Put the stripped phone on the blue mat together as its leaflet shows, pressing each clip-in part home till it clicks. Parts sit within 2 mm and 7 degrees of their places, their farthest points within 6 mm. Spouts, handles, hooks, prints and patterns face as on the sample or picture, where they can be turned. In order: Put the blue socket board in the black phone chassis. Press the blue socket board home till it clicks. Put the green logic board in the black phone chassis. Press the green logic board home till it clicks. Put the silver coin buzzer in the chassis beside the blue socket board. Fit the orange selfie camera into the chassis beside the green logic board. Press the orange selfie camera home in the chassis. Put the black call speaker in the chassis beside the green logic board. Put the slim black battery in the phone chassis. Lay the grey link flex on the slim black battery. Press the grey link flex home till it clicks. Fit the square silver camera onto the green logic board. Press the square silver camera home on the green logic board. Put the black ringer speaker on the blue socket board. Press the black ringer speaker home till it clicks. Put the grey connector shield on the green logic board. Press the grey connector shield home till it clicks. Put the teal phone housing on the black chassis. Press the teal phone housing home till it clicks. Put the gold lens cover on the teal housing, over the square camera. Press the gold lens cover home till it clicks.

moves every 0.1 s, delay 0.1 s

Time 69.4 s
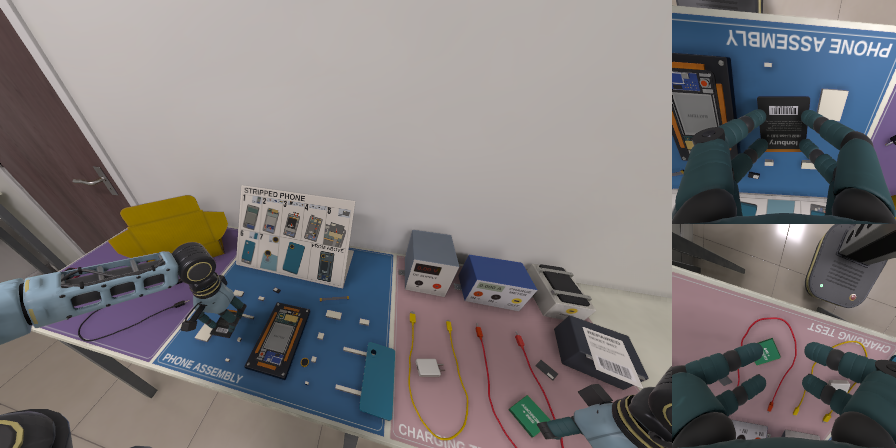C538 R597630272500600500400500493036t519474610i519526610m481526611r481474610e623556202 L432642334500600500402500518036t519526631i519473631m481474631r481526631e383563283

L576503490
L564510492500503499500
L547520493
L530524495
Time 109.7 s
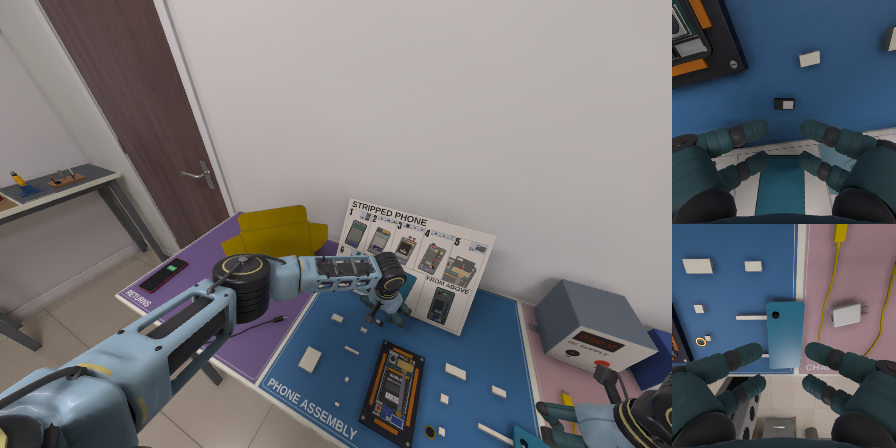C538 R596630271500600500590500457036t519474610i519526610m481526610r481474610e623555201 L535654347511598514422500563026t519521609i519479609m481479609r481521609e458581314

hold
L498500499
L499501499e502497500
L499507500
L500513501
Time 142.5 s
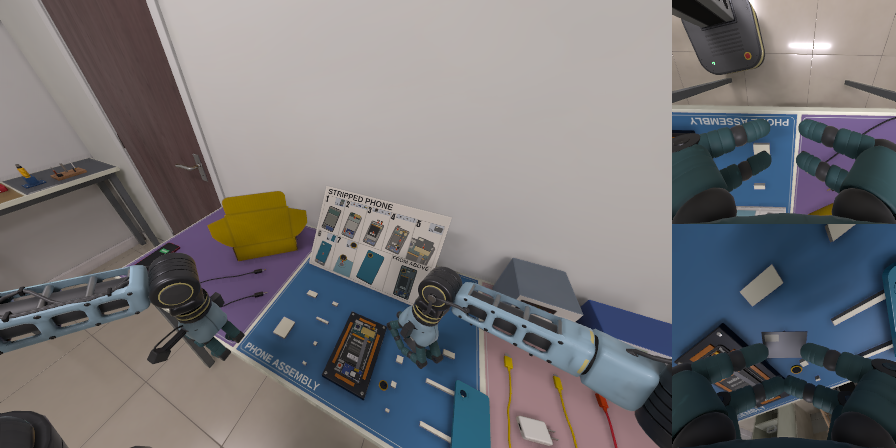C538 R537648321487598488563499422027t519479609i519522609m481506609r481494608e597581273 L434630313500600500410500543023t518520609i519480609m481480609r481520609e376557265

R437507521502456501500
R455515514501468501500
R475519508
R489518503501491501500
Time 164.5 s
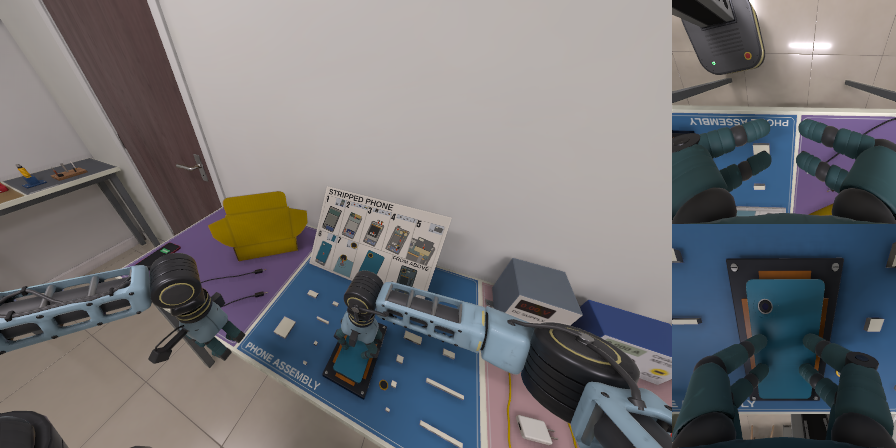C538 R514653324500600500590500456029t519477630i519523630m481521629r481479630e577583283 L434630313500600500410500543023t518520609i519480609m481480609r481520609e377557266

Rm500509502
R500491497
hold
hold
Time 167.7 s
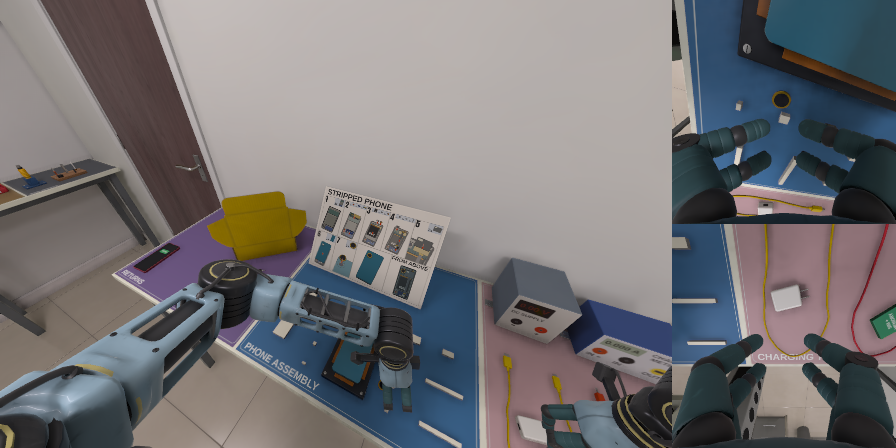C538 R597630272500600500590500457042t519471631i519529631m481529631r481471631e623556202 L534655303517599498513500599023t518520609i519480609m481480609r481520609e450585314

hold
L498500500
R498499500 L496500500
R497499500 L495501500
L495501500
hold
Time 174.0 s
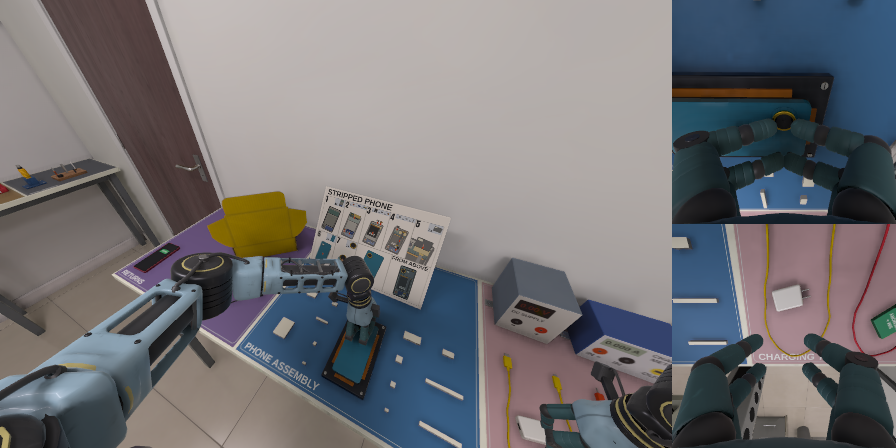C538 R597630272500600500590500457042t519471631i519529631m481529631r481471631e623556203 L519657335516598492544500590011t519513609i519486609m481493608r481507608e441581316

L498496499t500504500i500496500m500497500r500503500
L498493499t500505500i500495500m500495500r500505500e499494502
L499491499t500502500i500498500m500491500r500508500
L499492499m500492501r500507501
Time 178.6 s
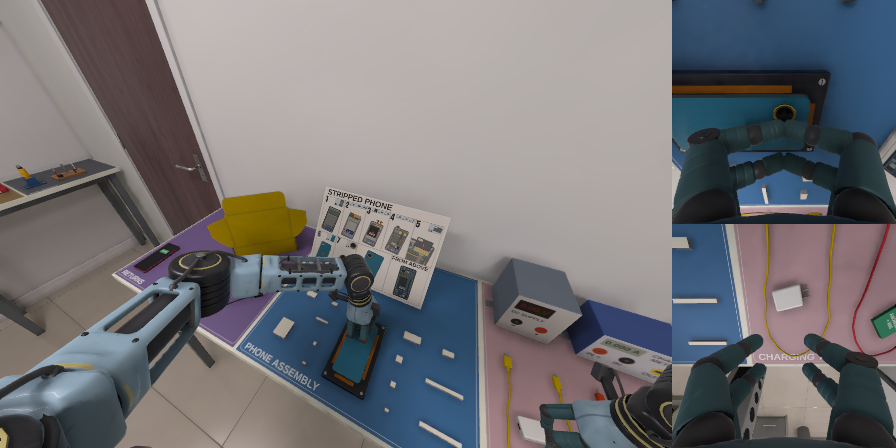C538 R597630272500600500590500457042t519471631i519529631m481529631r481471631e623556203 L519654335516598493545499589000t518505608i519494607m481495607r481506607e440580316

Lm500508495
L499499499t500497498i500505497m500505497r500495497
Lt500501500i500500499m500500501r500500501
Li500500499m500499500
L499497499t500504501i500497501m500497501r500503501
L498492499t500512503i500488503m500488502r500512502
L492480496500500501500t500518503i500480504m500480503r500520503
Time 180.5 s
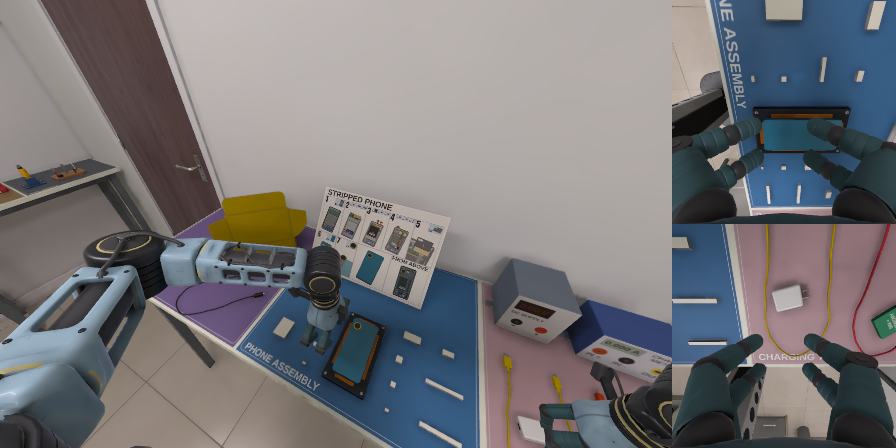C538 R597631272500600500590500457042t519471631i519529631m481529631r481471631e623556203 L494634323501600500545499589039t518528612i519472612m481472612r481527612e418568315

hold
hold
hold
hold
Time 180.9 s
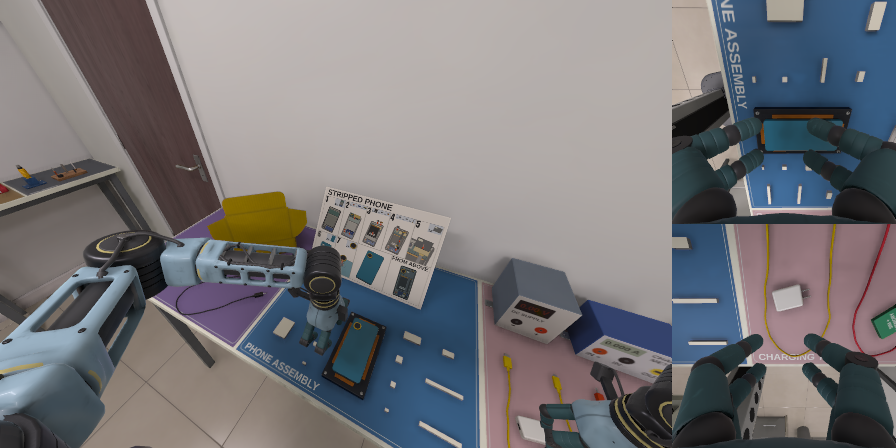C538 R597631272500600500590500457042t519471631i519529631m481529631r481471631e623556203 L494634323501600500545500589039t518528612i519473612m481472612r481527612e418568315

hold
hold
hold
hold
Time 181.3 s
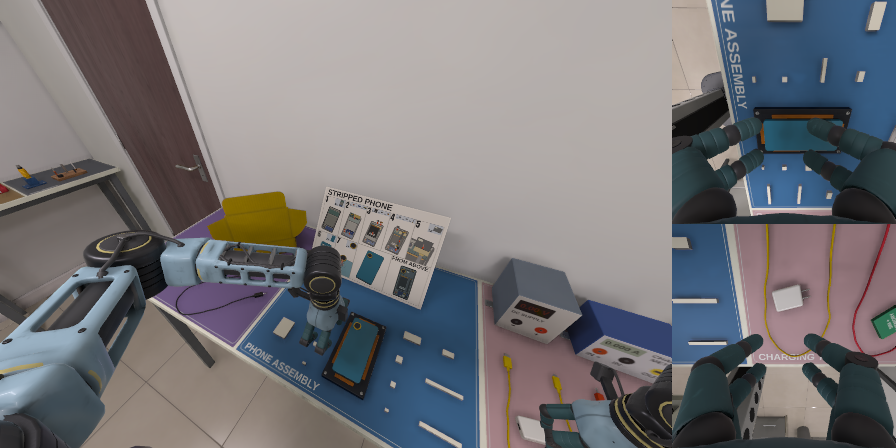C538 R597631272500600500590500457042t519471631i519529631m481529631r481471631e623556203 L494634322501600500545500589039t518528612i519473612m481472612r481527612e418568315

done
